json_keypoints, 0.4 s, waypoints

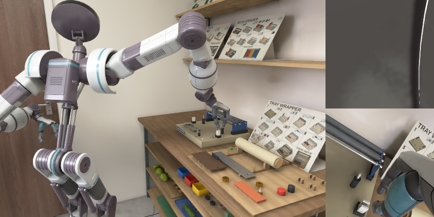R 366 -767 952, 5 -6 -100, 54 -84 7, 6, tips 21 39 153, 23 77 155, 8 54 93. L 155 341 844, -37 -28 -89, -25 95 -19, 93, tips 21 -1 153, 30 -115 154, 6 -115 154. Base. Camera -1045 -809 1397, 93 27 -24, 28 -96 -2
{"right": {"points": [359.9, -759.9, 1071.8, 358.5, -755.9, 951.2, 372.5, -777.6, 953.1], "thumb": [21.2, 39.3, 153.2], "index": [23.5, 77.3, 154.8], "middle": [8.1, 53.8, 92.7]}, "left": {"points": [198.4, 374.1, 950.9, 140.4, 394.1, 833.4, 168.9, 287.0, 855.3], "thumb": [21.5, -1.3, 153.1], "index": [29.8, -114.8, 154.5], "middle": [6.0, -114.6, 154.4]}, "base": [0.0, 0.0, 0.000]}

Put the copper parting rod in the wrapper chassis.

{"right": {"points": [307.6, -810.0, 1081.1, 324.6, -834.1, 964.2, 336.7, -852.1, 971.9], "thumb": [21.7, 43.3, 152.2], "index": [23.8, 73.3, 153.7], "middle": [8.1, 53.9, 91.8]}, "left": {"points": [198.0, 373.8, 951.1, 139.9, 393.9, 833.5, 168.4, 286.8, 855.4], "thumb": [21.7, -1.6, 152.7], "index": [29.8, -114.6, 154.1], "middle": [5.9, -114.8, 154.4]}, "base": [0.0, 0.1, 0.000]}
